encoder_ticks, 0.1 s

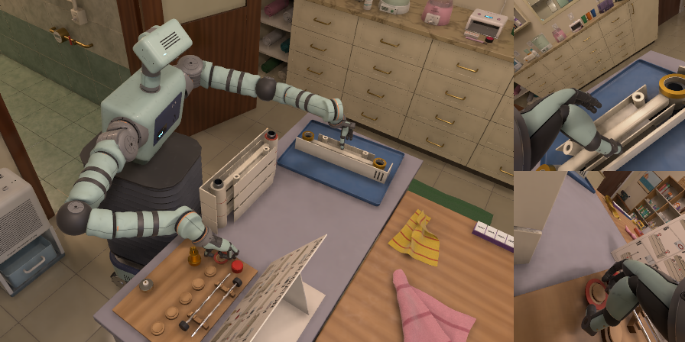R joints 35 93 -37 120 78 -49 48, 486 -347 853, 1 0 -100, 97 26 1, 31, tips 13 10 91, 13 69 91, 5 37 62. L joints 88 34 -45 44 71 -115 143, 733 275 931, 24 -14 -96, -17 -98 10, 66, tips 13 0 104, 18 -79 106, 3 -79 105. Torso joints 183. Base. Camera 821 -1034 1968, -23 68 -69, 93 36 4
2451,3110,1627,3408,2931,1489,2594,31,13,10,91,13,69,91,5,37,62,3045,2430,1533,2546,2850,743,3676,66,13,0,104,18,-79,106,3,-79,105,183,0,0,2048

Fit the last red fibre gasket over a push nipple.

2451,3111,1627,3409,2930,1490,2595,27,13,14,90,13,65,91,5,37,62,3045,2430,1533,2545,2850,743,3675,66,13,0,104,18,-79,106,3,-79,105,183,0,0,2048
